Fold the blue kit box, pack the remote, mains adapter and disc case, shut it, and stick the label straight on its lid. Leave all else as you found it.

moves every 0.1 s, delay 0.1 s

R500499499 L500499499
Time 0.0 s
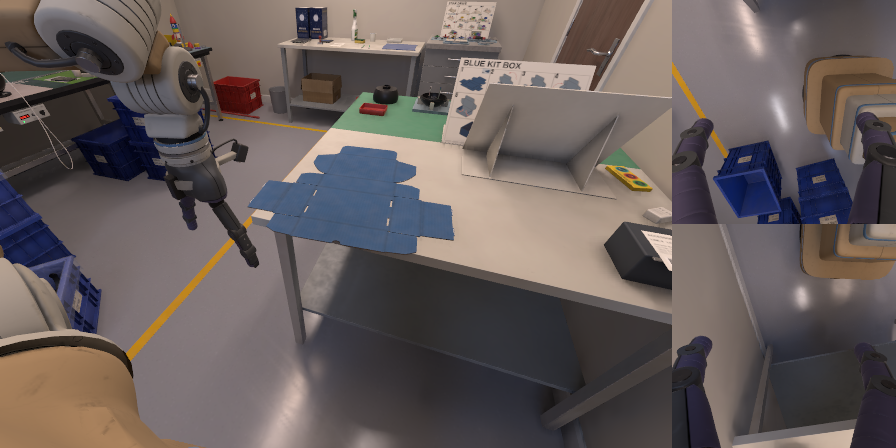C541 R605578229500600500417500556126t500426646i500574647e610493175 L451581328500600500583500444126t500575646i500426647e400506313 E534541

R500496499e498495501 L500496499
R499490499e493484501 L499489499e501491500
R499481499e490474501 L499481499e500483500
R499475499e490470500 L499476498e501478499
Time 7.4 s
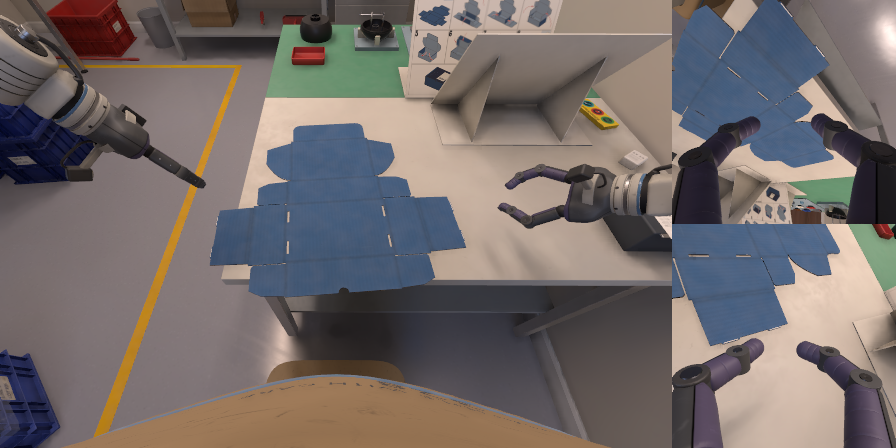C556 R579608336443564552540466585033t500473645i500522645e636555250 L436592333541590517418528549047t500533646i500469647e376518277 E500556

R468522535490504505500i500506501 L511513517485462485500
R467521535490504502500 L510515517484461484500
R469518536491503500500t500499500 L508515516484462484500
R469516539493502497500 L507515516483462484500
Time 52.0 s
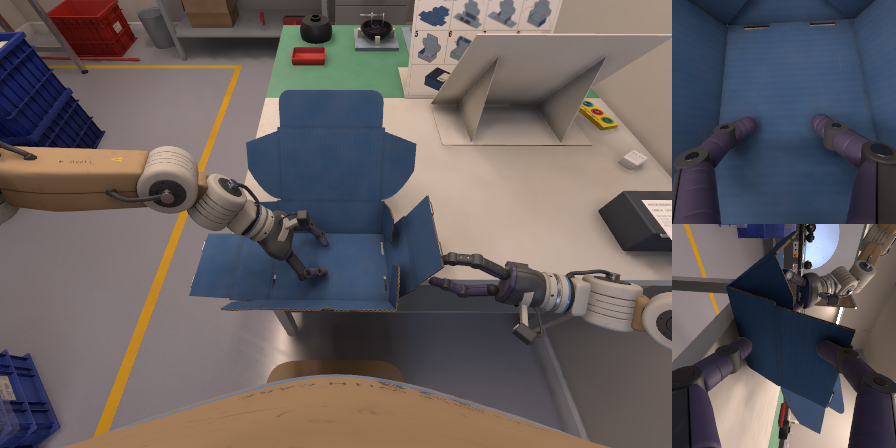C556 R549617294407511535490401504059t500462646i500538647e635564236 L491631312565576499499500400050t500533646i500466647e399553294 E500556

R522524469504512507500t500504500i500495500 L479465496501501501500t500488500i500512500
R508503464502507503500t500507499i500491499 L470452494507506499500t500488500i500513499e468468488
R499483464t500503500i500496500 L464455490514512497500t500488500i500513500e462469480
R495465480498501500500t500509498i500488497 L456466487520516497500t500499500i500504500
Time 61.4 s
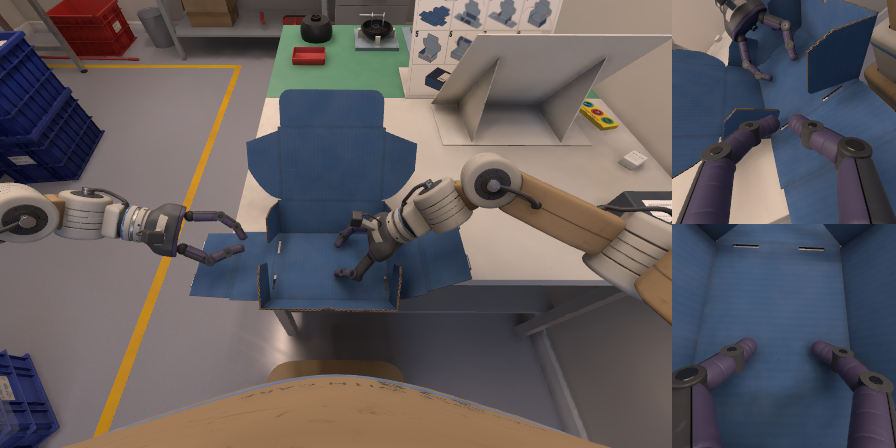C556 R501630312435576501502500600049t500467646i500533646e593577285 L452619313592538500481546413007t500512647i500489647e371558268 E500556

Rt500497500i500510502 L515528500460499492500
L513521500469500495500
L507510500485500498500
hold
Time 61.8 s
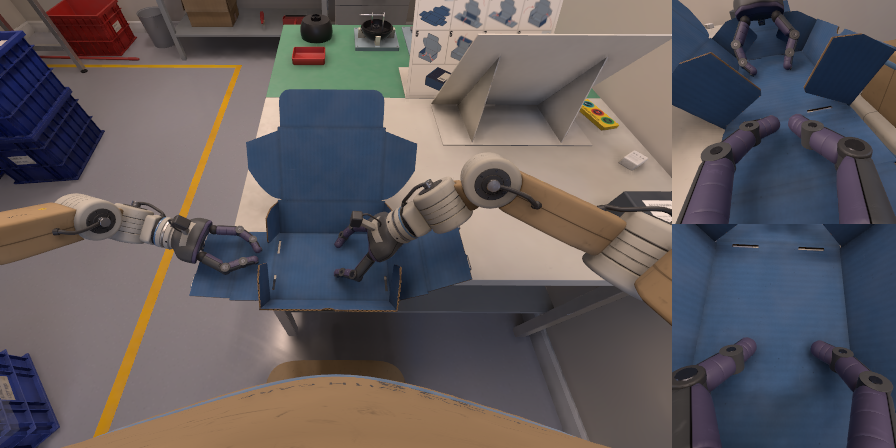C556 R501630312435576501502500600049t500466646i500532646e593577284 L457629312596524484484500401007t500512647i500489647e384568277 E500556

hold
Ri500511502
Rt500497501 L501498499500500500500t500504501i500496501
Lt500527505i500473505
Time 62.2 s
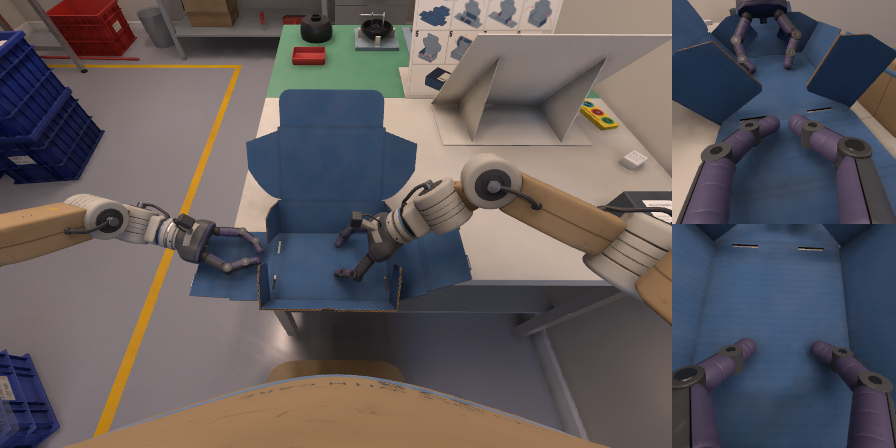C556 R501630312435576502502500600049t500466646i500532647e593577285 L457629313596524485484501401008t500513647i500488647e384568277 E500556

L501499499t500553501i500444500
Lt500575484i500426488
Ri500512502 Lt500560478i500434478
Lt500537479i500458479
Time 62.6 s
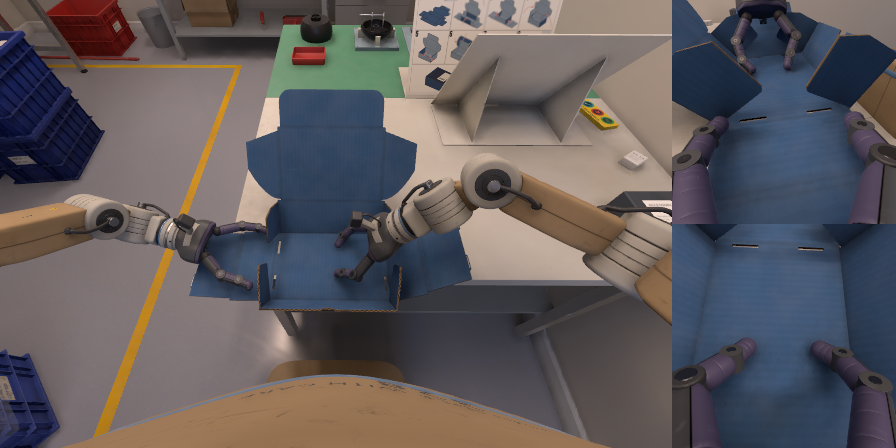C556 R501630312435576501502500600049t500466646i500532647e593577285 L457629313596524485484500401126t500587638i500417642e384568277 E500556

Lt500515488
hold
Lt500505495
Lt500501498
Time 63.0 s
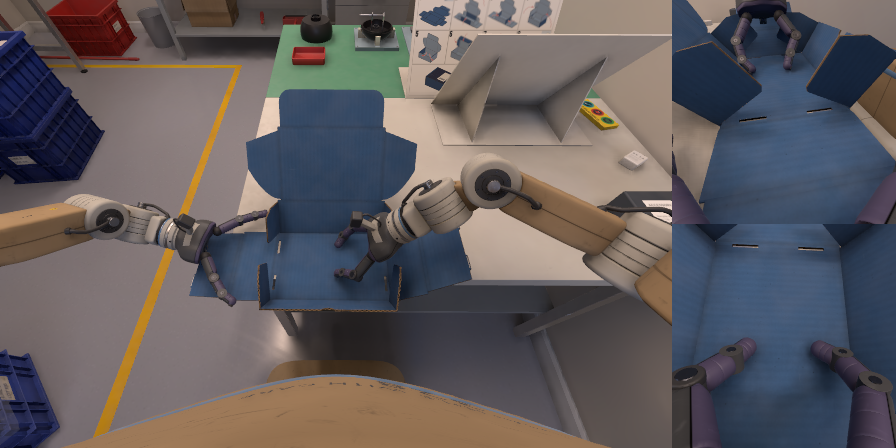C556 R501630312435576501502500600049t500467646i500532647e593577285 L457629313596524485484500401126t500601627i500398629e384568277 E500556

R501504498
R501499498i500513501 L500499500500499500500
R489496499
R462497501500499500500t500499500
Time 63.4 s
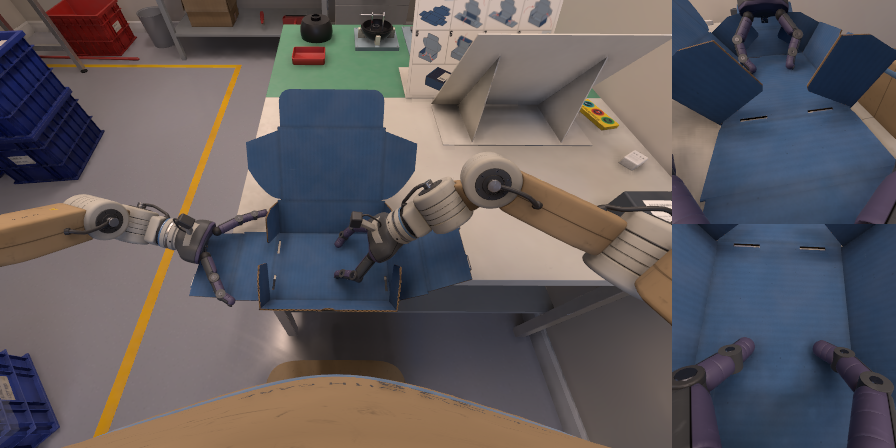C556 R499630312435576501502500600061t500464647i500541648e592577285 L457629313596524485485500401126t500601626i500398629e383568276 E500556

R453500501t500502500i500498500e458498514
R472505499i500491499
R494507498i500489499
R502507497t500503499i500496499
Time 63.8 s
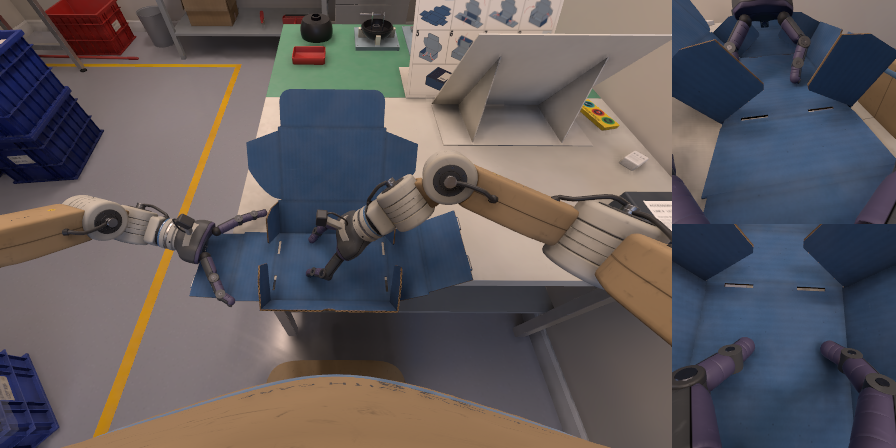C556 R487630312435576501501500600059t500465646i500541647e581577288 L457629312596524485485500401126t500601626i500398629e384568276 E500556

Rt500513497i500483497
Rt500522494i500470493
Rt500527492i500463490 L506501498
Rt500518495i500473492 L517506496
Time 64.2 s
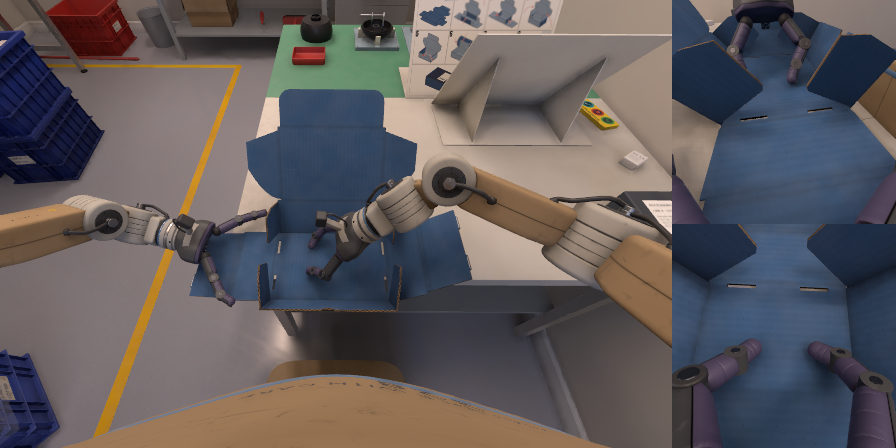C556 R487631312435576500500501600009t500485640i500511640e581577289 L459630312596524485485500401126t500601626i500398629e384569277 E500556

Rt500484504i500517505 L528508494
Rt500473507 L533504496500501501500
Rt500469507i500524507 L528497495503502501500e507501505
Rt500473505i500512502 L515490491509501500500e492494498
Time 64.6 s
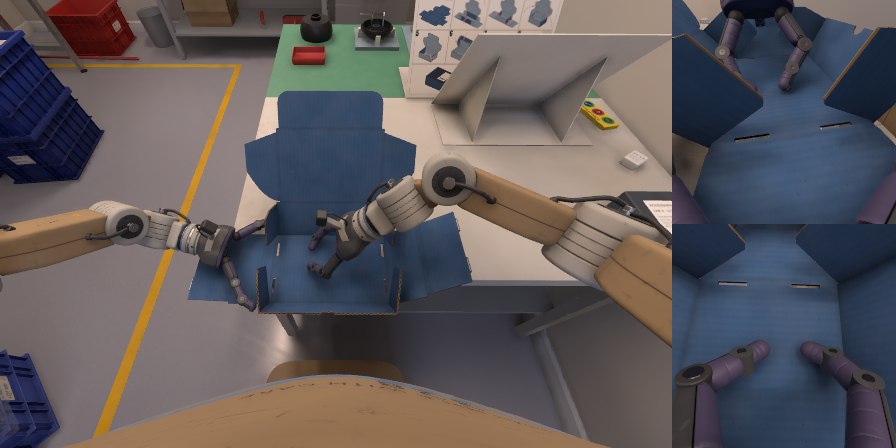C556 R487631313435576501501500600038t500474644i500528646e581577288 L469631311596525484483502401126t500601626i500398629e387572277 E500556

Rt500477503i500507501 L508488489511496499500
Rt500481502i500507501 L513491493508488499500
Ri500507501 L514495497503485499500t500489509
Rt500489501 L508494499499491499500t500497503i500505504
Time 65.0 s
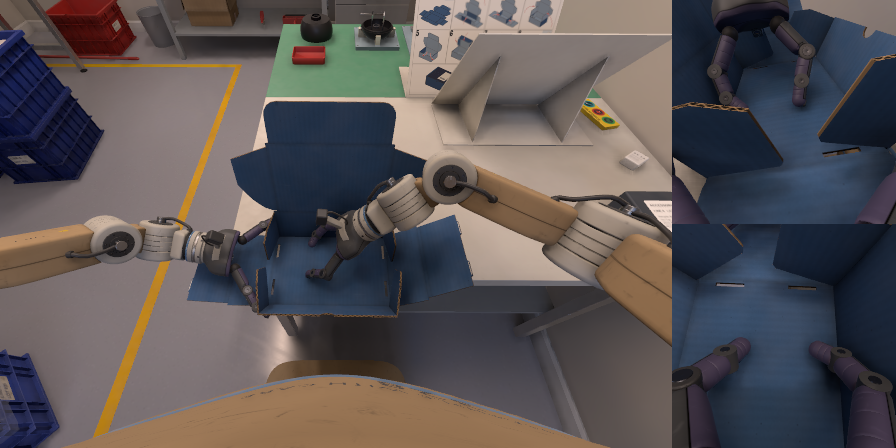C556 R487630313435576500501500600055t500459646i500531646e581577289 L474628308597525501498511401126t500600628i500397628e380572270 E500556

Rt500493501i500507501 L503492501498497499500t500495504i500507506
Rt500495501 L501492502498499500500t500498501i500507506
Rt500497501i500508502 L500492501498500500500
Rt500498501 L499492501498500500500i500504503
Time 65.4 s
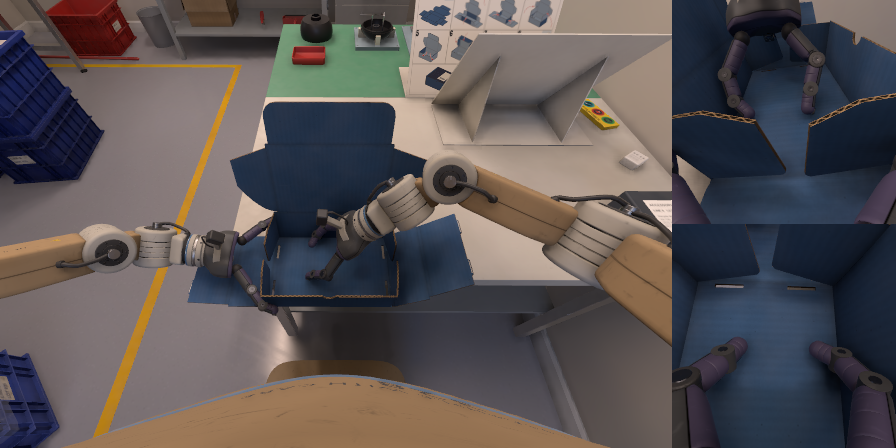C556 R487630312434576500501501600056t500459647i500531646e581577289 L473626309597524501499507400126t500599628i500401631e379572269 E500556

Rt500500501i500509502 L499492501498500500500
Rt500501501 L499492501498500500500t500496503
Rt500502500 L499493501497501500500t500495504
Rt500503500i500509502 L499495501497501501500
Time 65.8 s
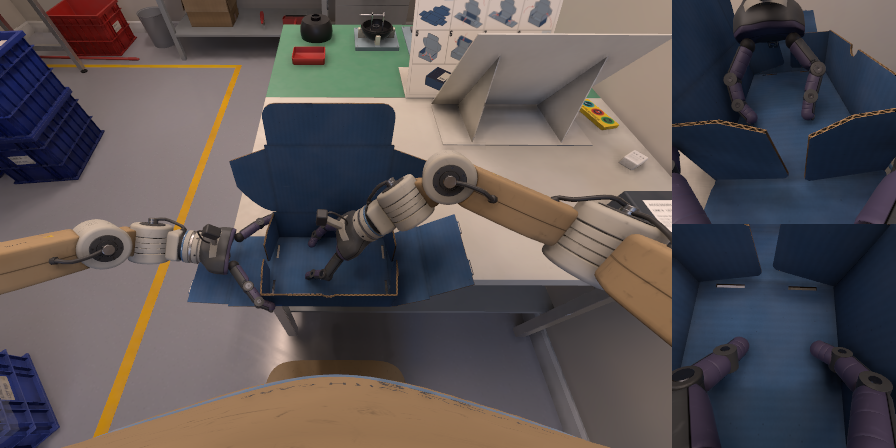C556 R487630312434576500501501600056t500460647i500532646e581577289 L473624310597524500499504400126t500598629i500403633e378571269 E500556

R501503499t500504500 L499497502497500501500t500495504i500503502
R501493499t500505500 L498499502497500500500i500504502
R501484499t500506499i500508501 Lt500495503i500505503
R501477499i500501500 Lt500495503i500506503
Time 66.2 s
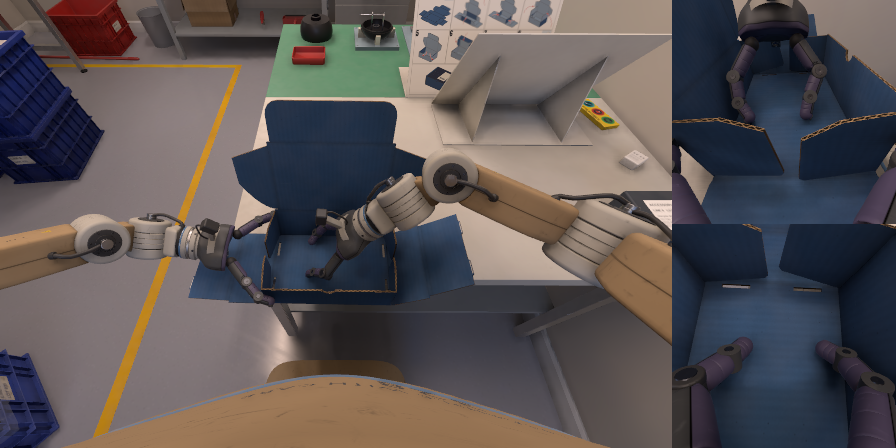C556 R487626312435576501501500600058t500466647i500540648e581575289 L472623310597524499499501400126t500594632i500406634e378570269 E500556

R502481498t500502499i500495499 L501499498499500501500t500494504i500507504
R501489499i500493499 Lt500494504i500508505
Lt500493505i500509505
L501499499500500500500t500490506i500514506
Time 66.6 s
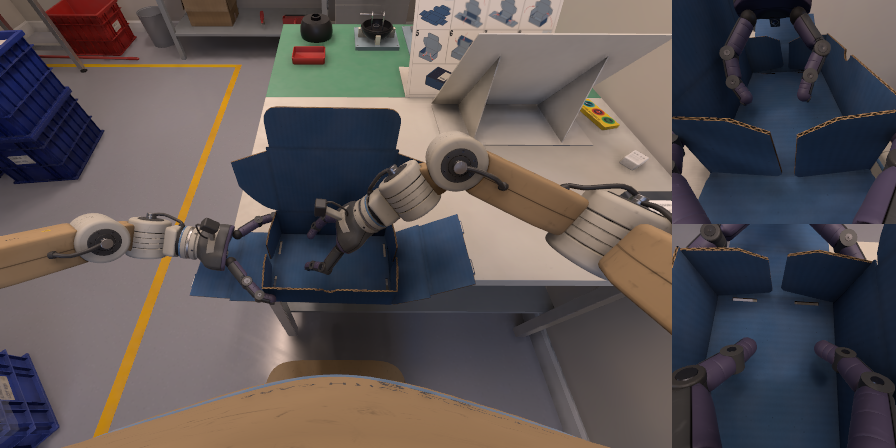C556 R487623312435576501501500600051t500467646i500534647e581573290 L472623310597525499499500400126t500590635i500410637e378570269 E500556

Lt500490506i500514506
Lt500490506i500514506
Lt500491505i500513506
Lt500490505i500515506
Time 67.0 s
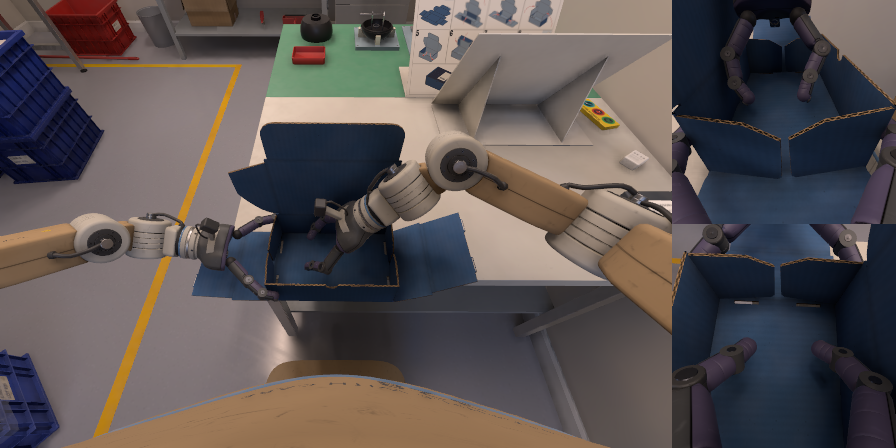C556 R487623312435576501501500600050t500467646i500533647e581573290 L472623310597524499499500400126t500585639i500417639e378570269 E500556

R504493499502499501500 Lt500489505i500517507
R510480498509498504500 Lt500488505i500519507
R515469499516497507500 Lt500487506i500521508
R516464500523496510500 Lt500486506i500522508
R515464503527495511500 Li500524508
